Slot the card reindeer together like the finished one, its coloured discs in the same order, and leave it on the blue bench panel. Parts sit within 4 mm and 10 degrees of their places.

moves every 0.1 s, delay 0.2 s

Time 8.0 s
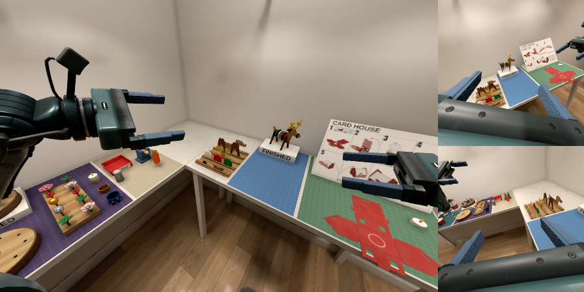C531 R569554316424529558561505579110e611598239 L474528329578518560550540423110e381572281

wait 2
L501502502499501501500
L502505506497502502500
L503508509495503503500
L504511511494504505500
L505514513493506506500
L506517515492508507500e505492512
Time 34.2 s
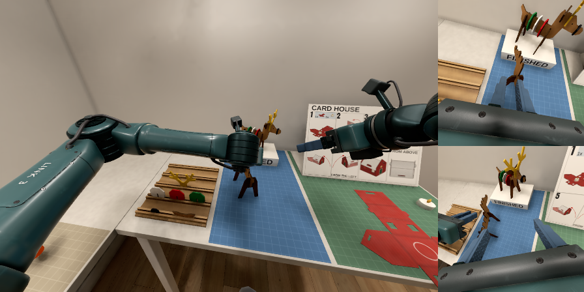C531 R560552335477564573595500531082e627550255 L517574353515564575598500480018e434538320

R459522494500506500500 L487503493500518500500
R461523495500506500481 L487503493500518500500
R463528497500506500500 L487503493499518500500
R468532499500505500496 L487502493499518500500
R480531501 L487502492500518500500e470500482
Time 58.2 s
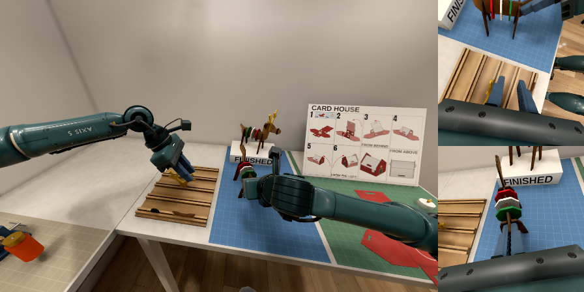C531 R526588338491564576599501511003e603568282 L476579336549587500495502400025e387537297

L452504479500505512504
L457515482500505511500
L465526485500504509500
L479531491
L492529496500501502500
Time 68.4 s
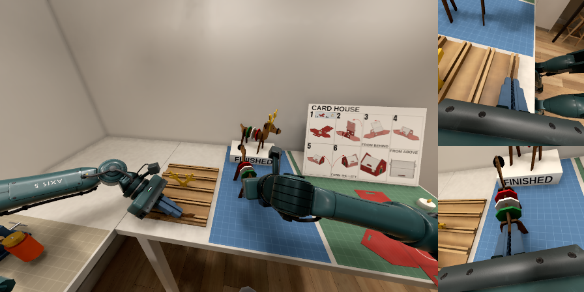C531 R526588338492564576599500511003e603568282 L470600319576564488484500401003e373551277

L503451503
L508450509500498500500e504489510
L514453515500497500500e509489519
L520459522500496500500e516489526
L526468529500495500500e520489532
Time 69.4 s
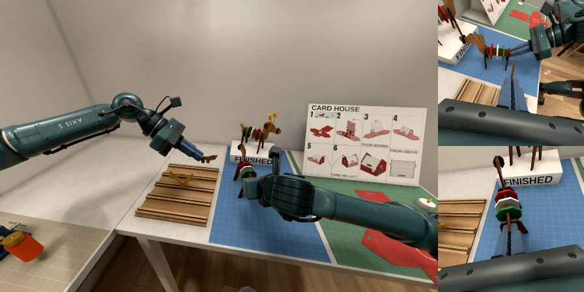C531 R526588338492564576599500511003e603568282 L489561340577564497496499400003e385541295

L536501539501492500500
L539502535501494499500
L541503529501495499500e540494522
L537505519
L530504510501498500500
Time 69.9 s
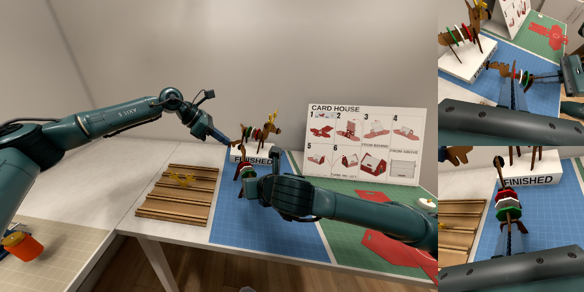C531 R526588338492564576599500511003e603568282 L510561360577564506508499400003e406539311

L517504504
hold
hold
hold
L500505499
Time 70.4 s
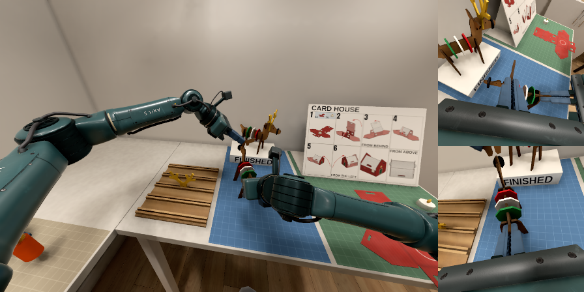C531 R526588338492564576599500511003e603568282 L521563364577564509511500401003e417537316

L499510499
L499514500
L500514500
L500513500
L500512500499500501500
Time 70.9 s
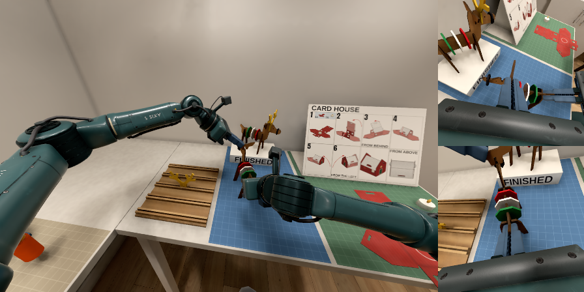C531 R526588338491564576599501511003e603568282 L521568363577564509511500401003e417539316

L500511500
L500510500500500501500
L500507500
hold
hold
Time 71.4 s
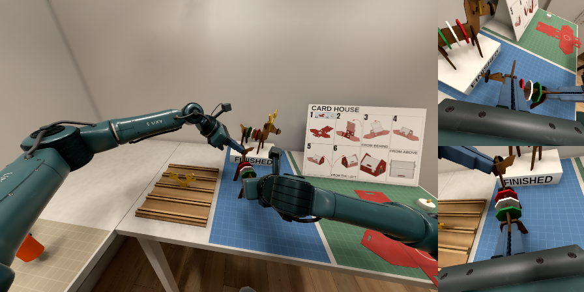C531 R526588338492564576599501511003e603568282 L521572364577564509511500401003e417542317

L500503500500500502510
L500501500
hold
L499496500
L492490499
L483485497499501500503
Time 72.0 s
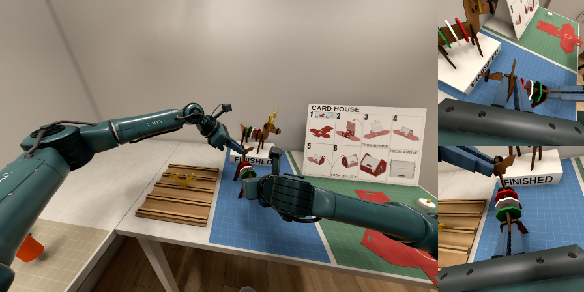C531 R526588338491564576599500511003e603568282 L521573363576565509511500401013e417542316

L471490494499503500500
L462500491500505500503
L456508489500506500500
L454511488500507501504
L453512488500507501500
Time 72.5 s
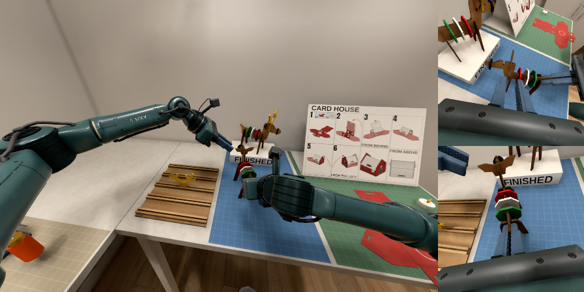C531 R526588338491564576599501511003e603568282 L508569361576565505507500400019e407542312

L453512488499507501503e471504479
L452512488499507501500
L453512488500507501503
L454515488500507501500
L458518489499507501500
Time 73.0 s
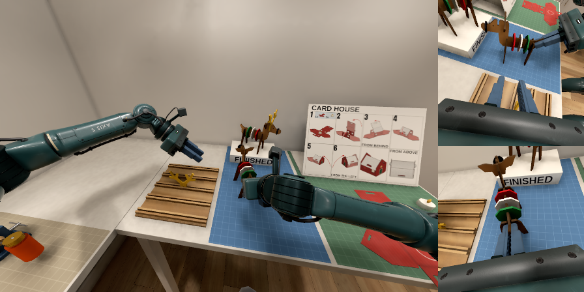C531 R526588338491564576599501511003e603568282 L482575355575566496494500400026e391545301

L470522492499505501500
L484523496
L494515499500501500500
L498505500
hold
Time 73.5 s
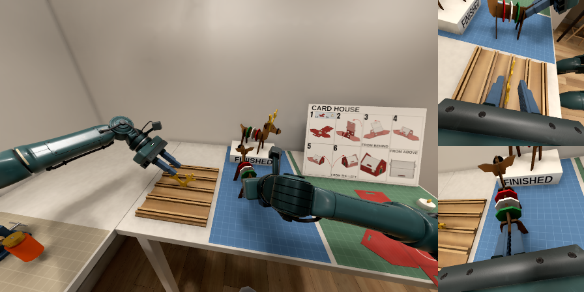C531 R526588338491564576599501511003e603568282 L463585350573567488485500401029e383549292

hold
L500509500500500500495
L501519501501500500489
L501521501
L500517500
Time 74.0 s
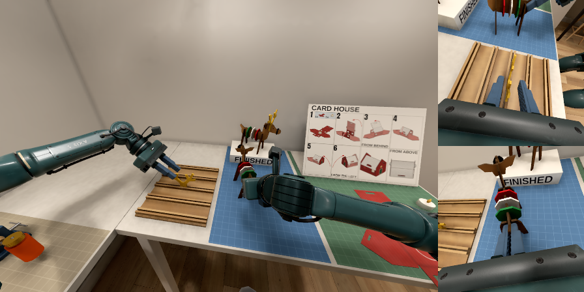C531 R526588338491564576599500511003e603568282 L463589350574567488484500401024e383550292

L500509499
L500503499
hold
L500500501500500500482
hold
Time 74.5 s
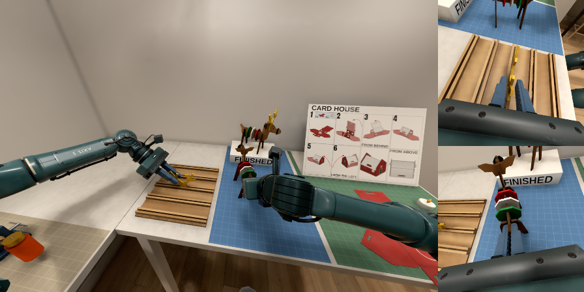C531 R526588338491564576599500511003e603568282 L463595350574567489484501401018e383553292

L500500500
hold
hold
hold
L500484500
L501466500
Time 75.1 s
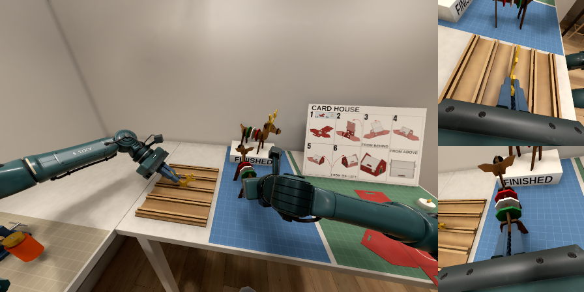C531 R526588338491564576599500511003e603568282 L463595350574567489484501401003e383553292

L502454501e500483502
L504448502500499500500
L510447504500498500500
L518451507499497500500
L529458511499495500500
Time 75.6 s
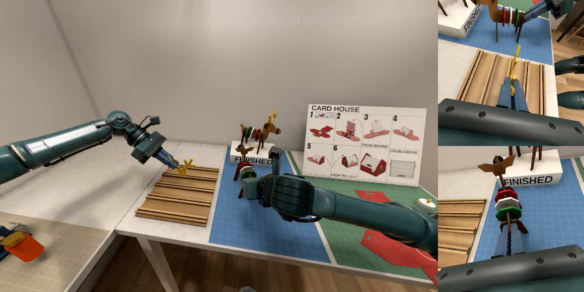C531 R526588338491564576599500511003e603568282 L464577350573567489485501401003e383547293

L538467515500493500500
L546480518501492500500
L550491519501492500500e528489522
L551497519500491500500e531487521
L551499519500491500500e533490520
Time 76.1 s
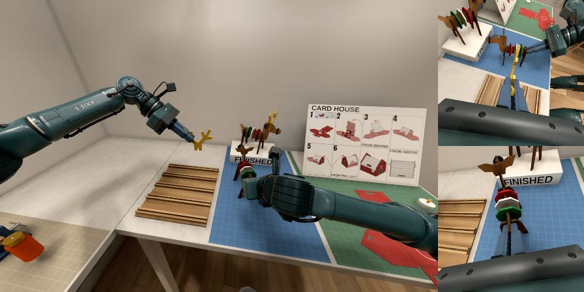C531 R526588338491564576599500511003e603568282 L481556357574567496495500400003e394539303

L552501518501492500500
L552502515501493500500
L545504511
L534504507500498499500
L518504503
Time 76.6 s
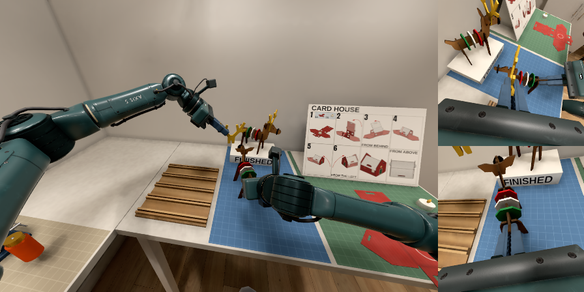C531 R526588338492564576599500511003e603568282 L510556366573568507510500400003e413534314

hold
L500500500
hold
L500501500
L499505500
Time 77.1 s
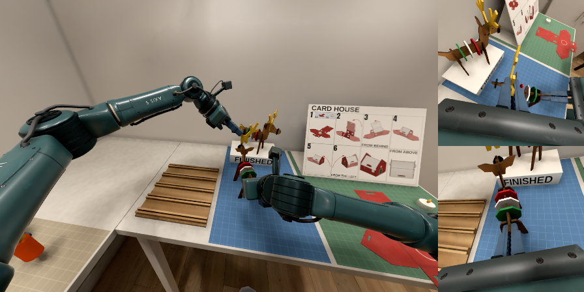C531 R526588338492564576599500511003e603568282 L519557368574567508511500401003e421534317

L499510500
L500515500
L500517500501500501500
L500514500
L500513500
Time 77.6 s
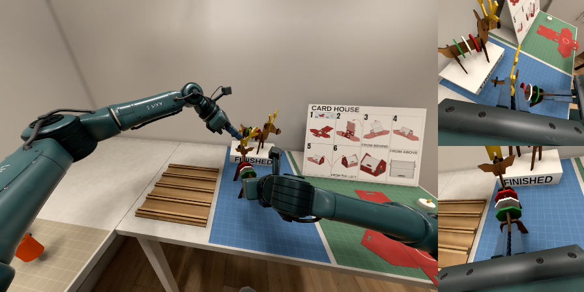C531 R526588338491564576599500511003e603568282 L519562368574567508511500401003e420536317

L500513500499501501500
L500513500
L500509500
hold
L500504500500500502500
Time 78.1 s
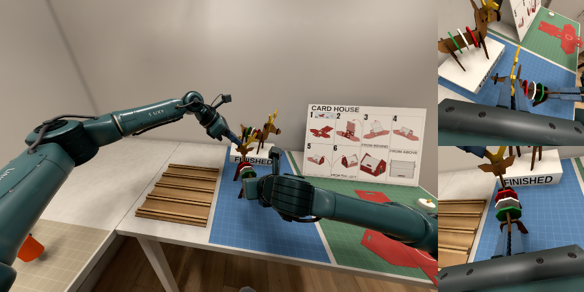C531 R526588338491564576599501511003e603568282 L519567368574567508511500401003e420539317

hold
hold
L500502500499500501510
L500500500
hold
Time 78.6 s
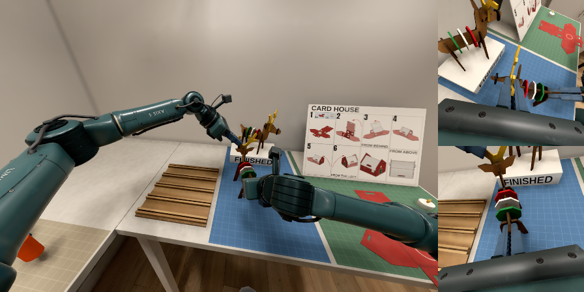C531 R526588338492564576599500511003e603568282 L519567368573568508511500401004e420539317

R500500500499500500517 L499497500
L493491499
R500498499500500500500 L485484499
R501486496 L481480498
R503474492500500500503 L480479498
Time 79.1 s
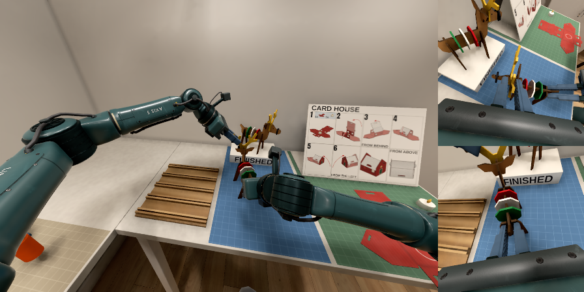C531 R526588338491565576599501511018e603568282 L517565367573568508511500401013e419538317

R511468490 L480478497
R521468489500500500506 L480477497500500500516
R534473491 L478472498e488485492
R543481494500500500507 L477466498500500500521e489485492
R546485496 L480470497e492489494
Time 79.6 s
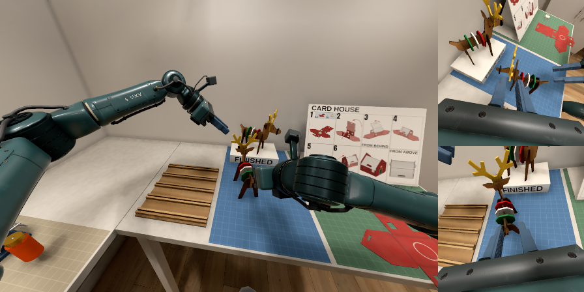C531 R533573333491564576599501511029e607561281 L506552366573568508511500401023e412534314

R545486496500500500504 L485477498e494492495
R538488496 L492488499e497495497
R528491497 L498496500
R516495499
hold
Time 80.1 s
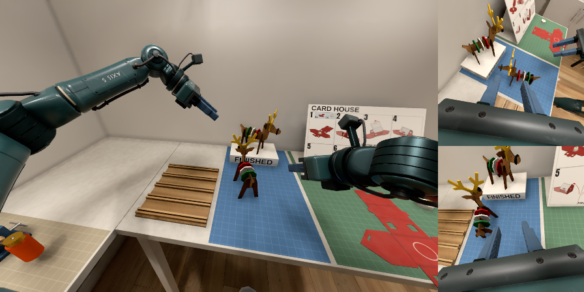C531 R556565330491564576599501511040e624555260 L497540365573568508511500401040e407528311

hold
hold
hold
hold
hold
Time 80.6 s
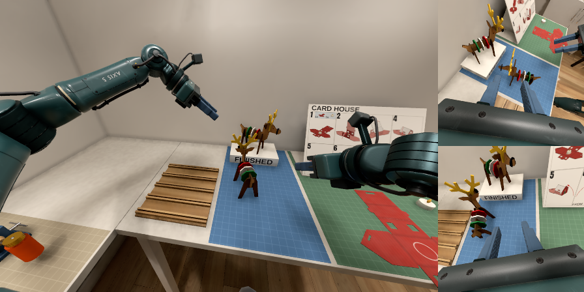C531 R559564330491564576599501511040e627554256 L497540365573568508511500401040e407528310

hold
hold
hold
hold
hold
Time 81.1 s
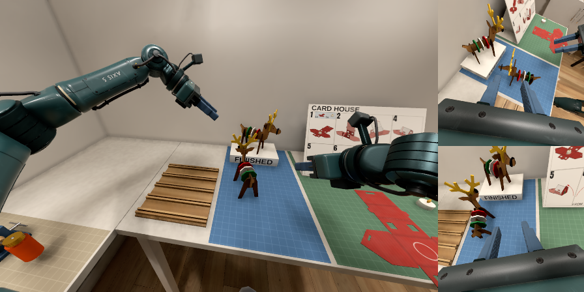C531 R559564330491564576599501511040e626554256 L497540365573568508511500401040e407528310

done
